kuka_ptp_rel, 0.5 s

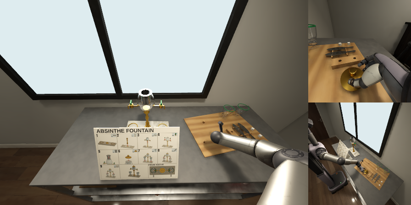R joints 96 60 39 84 40 70 10, 502 -504 50, 60 -35 -72, -50 -87 1, 28, tips 13 11 105, 13 67 105, 5 37 62, -8 34 56. Torso joints 825. Base. Head 0 41. Camera 135 -3 686, 76 0 -66, 0 -100 0

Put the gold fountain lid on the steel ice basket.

PTP_REL {A1 -0.28, A2 -0.30, A3 -0.03, A4 -0.47, A5 0.16, A6 -0.28, A7 0.08}
GRIP(15.6)
SET_thumb({thumb_x 0.0, thumb_y 11.4, thumb_z 0.0})
SET_index({index_x 0.0, index_y -12.2, index_z 0.0})
